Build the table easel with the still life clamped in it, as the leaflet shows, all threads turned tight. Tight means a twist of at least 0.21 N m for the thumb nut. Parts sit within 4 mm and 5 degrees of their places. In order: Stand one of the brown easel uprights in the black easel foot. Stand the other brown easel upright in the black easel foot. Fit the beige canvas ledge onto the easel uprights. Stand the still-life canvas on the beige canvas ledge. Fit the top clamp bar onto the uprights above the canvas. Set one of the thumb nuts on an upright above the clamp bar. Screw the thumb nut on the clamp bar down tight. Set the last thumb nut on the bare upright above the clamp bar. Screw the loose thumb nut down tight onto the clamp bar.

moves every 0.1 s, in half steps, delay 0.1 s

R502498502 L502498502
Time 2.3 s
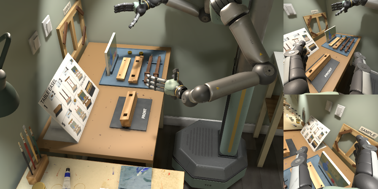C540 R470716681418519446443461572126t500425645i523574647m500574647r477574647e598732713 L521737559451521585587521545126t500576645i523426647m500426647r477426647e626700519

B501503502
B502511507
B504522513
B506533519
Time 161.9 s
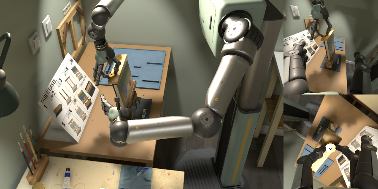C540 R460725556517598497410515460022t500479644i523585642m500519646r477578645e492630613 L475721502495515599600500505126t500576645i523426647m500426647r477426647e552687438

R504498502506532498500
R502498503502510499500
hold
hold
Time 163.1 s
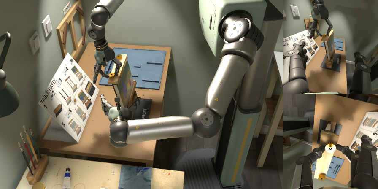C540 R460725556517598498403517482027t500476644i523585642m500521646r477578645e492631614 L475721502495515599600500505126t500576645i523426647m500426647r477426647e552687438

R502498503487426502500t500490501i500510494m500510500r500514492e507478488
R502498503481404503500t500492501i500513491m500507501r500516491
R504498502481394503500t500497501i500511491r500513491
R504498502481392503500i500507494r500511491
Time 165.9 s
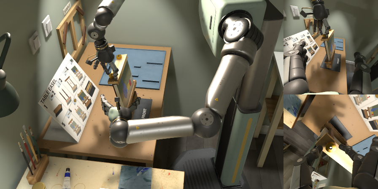C540 R460725556517598498433514573044t500469645i523603629m500530647r477600631e496620609 L475721502495515599600500505126t500576645i523426647m500426647r477426647e552687438

hold
hold
R502498503500506500500t500502500m500498500r500502498
R504498502500508500500t500505500m500494500
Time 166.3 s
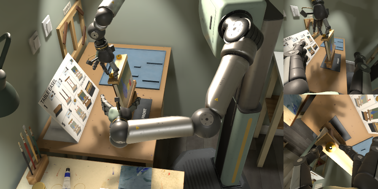C540 R460725556517599498431513571044t500469645i523603629m500530647r477600631e496619609 L475721502495515599600500505126t500576645i523426647m500426647r477426647e552687438

R504498502500506500500t500509500m500491500
R502498503500504500500t500511500m500489500
Rt500509500r500503497
R502500503500502500500t500508498i500498502m500488496r500502498
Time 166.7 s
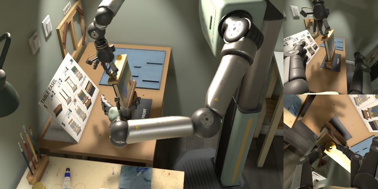C540 R460725556517598497434513574026t500477645i523603629m500521647r477599632e496619610 L475721502495515599600500505126t500576645i523426647m500426647r477426647e552687438

R504500502500504500500t500516493i500494505m500474488r500499500
R502498503502506499500t500525487m500461477r500497502
R502498503504522499500t500527487i500494505m500460476r500495504
R504498502509544499500t500528487i500494505m500459476r500496503
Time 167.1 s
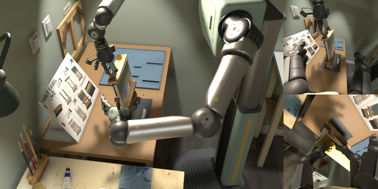C540 R460725556518598498438513577021t500480644i523598633m500519646r477594636e496620610 L475721502495515599600500505126t500576645i523426647m500426647r477426647e552687438

R504498502513570498500t500527487i500494505r500497502
R502498503516588499500i500493505
R501498502518598498500r500499500
R503498501518600498500
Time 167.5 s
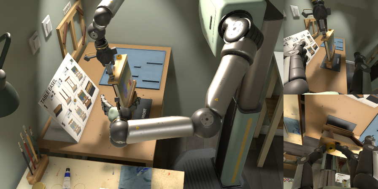C540 R460725556517599498488504599021t500480644i523590639m500519646r477587641e494624611 L475721502495515599600500505126t500576645i523426647m500426647r477426647e552687438

R504498502518600498500i500497502
R503498501518600498500
R503498501518598498500e498512494
R504498502519600497500e501502490
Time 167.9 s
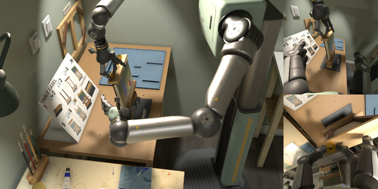C540 R460725556517598498559492580021t500480644i523587641m500519646r477584643e492630613 L475721502495515599600500505126t500576645i523426647m500426647r477426647e552687438

R504498502519602497500e499506488
R503498501518598498500e500502493
R501498502513578498500
R501498502509556499500
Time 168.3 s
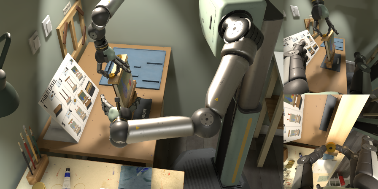C540 R460725556517598498597483520021t500480644i523587641m500519646r477584643e492630613 L475721502495515599600500505126t500576645i523426647m500426647r477426647e552687438

R501498502506532501500
R504498502503510501500
hold
hold
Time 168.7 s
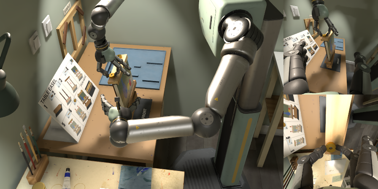C540 R460725556517598498598483499021t500480644i523587642m500519646r477584643e492631613 L475721502495515599600500505126t500576645i523426647m500426647r477426647e552687438

R501498502503514501500e503492491
R501498502504528499500
R503498501504534499500e501498494
R503498501506536501500
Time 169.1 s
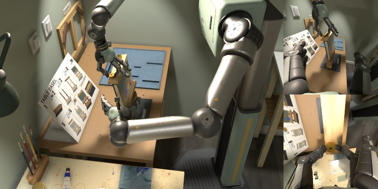C540 R460725556518598498597482485021t500480644i523587642m500519646r477584643e492630613 L475721502495515599600500505126t500576645i523426647m500426647r477426647e552687437

R502498503507536500500e500502493
R502498503506534498500e501500490
R503498501506534498500
R503498501507536500500
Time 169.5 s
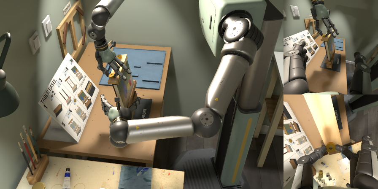C540 R460725556518598498590483460021t500480644i523587642m500519646r477584643e492630613 L475721502495515599600500505126t500576645i523426647m500426647r477426647e552687438

R502498503507536500500
R502498503507534500500e501498494
R502498503507534500500e503490491
R504498502507536500500
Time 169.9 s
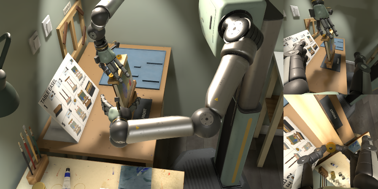C540 R460725556517598498576485436021t500480644i523587642m500519646r477584643e492630613 L475721502495515599600500505126t500576645i523426647m500426647r477426647e552687438

R504498502504534499500
R502498503504534499500e499504496
R502498503507534500500e502494489
R504498502507534500500
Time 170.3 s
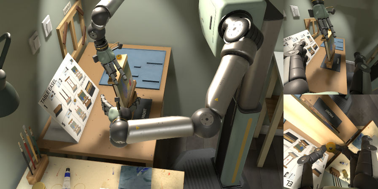C540 R460725556517598497556488418021t500480644i523587642m500519646r477584643e492630614 L475721502495515599600500505126t500576645i523426647m500426647r477426647e552687438

R504498502507536500500
R502498503506536498500
R501498502506534498500e502498492
R502498503507536500500
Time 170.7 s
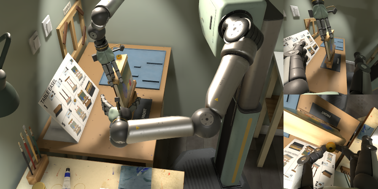C540 R460725556518598497533492406021t500480644i523587642m500519646r477584643e492631614 L475721502495515599600500505126t500576645i523426647m500426647r477426647e552687438

R504498502507536500500e502496492
R502498503507536500500
R502498503507534500500
R502498503506534498500e501502490
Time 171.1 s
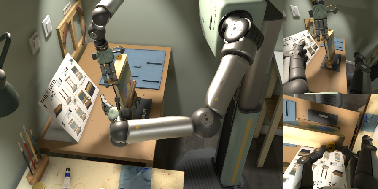C540 R460725556517599498507497400021t500480644i523587642m500519646r477584643e492629613 L475721502495515599600500505126t500576645i523426647m500426647r477426647e552687438

R502498503504526499500
R504498502503518501500
R504498502503514501500
R502498503503514501500
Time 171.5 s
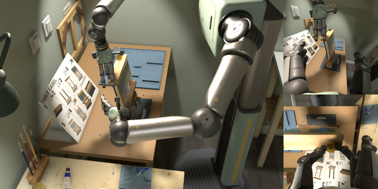C540 R460725556517599497490499400021t500480644i523587642m500519646r477584643e492630614 L475721502495515599600500505126t500576645i523426647m500426647r477426647e552687438

R502498503500500500500
hold
hold
R504498502
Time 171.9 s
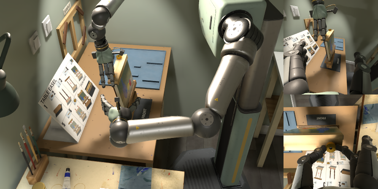C540 R460725556517598497490499401021t500480644i523587642m500519646r477584643e492630614 L475721502495515599600500505126t500576645i523426647m500426647r477426647e552687438

hold
hold
R507498503500498500500
R511498502500496500500
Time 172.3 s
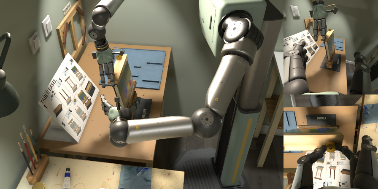C540 R460725556517598497490499400021t500480644i523587642m500519646r477584643e492630614 L475721502495515599600500505126t500576645i523426647m500426647r477426647e552687438

R513498501498496501500
R513496501
R513496501500496500500
R512498499500496500500
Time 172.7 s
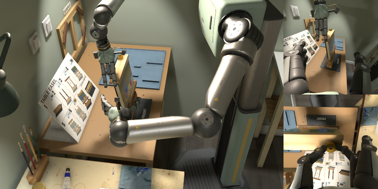C540 R462725555517599497493498400021t500480644i523587642m500519646r477584643e492629615 L475721502495515599600500505126t500576645i523426647m500426647r477426647e552687438

R508498502
hold
hold
R504500502
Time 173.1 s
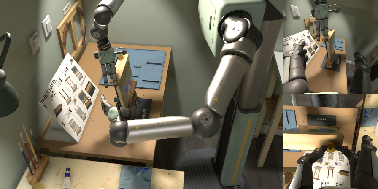C540 R463725555517599497495498400021t500480644i523587642m500519646r477584643e492629616 L475721502495515599600500505126t500576645i523426647m500426647r477426647e552687438

R501502502
R499502503
R498502504
hold
